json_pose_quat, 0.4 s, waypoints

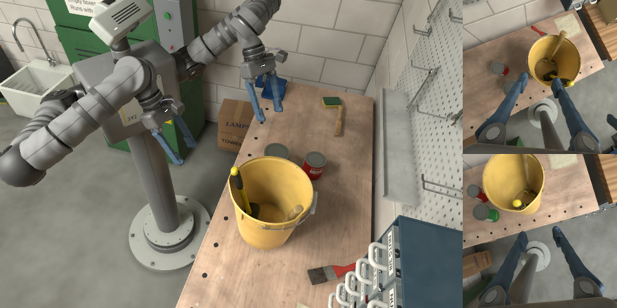R 446 -15 392, 38 22 -90, 49 -87 0, 58. L 497 255 444, 49 2 -87, 4 -100 0, 55. Camera 997 -255 1045, -53 39 -75, 58 81 1
{"right": {"position": [0.446, -0.015, 0.392], "rotation": [0.058, -0.943, -0.248, -0.216], "gripper": 0.058}, "left": {"position": [0.497, 0.255, 0.444], "rotation": [0.003, -0.967, -0.019, -0.252], "gripper": 0.055}}

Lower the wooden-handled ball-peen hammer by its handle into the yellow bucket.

{"left": {"position": [0.471, 0.268, 0.463], "rotation": [0.006, -0.971, -0.028, -0.239]}}
